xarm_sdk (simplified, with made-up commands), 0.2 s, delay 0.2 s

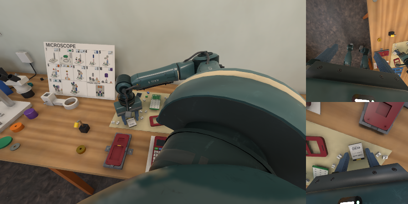R 378 -339 801, 0 0 -100, 53 85 0, 49. L 471 96 1120, 0 0 -100, 0 -100 0, 110. Base. Head -57 43. Camera 75 -69 1286, 40 -61 -68, -84 -55 0
right.set_servo_cartesian([377.9, -338.7, 801.5, -179.9, -0.2, 147.9])
right.set_gripper_position(381)
left.set_servo_cartesian([471.1, 96.3, 1119.7, -180.0, 0.0, 0.0])
left.set_gripper_position(850)
base.move(0.0, 0.0, 0.0)
head.move(-56.9, 43.0)

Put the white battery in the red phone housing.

right.set_servo_cartesian([377.8, -338.7, 796.7, -180.0, -0.1, 147.9])
right.set_gripper_position(250)
left.set_servo_cartesian([471.0, 96.3, 1119.8, -180.0, 0.0, 0.0])
base.move(-0.1, 0.2, 0.0)
head.move(-56.8, 43.0)
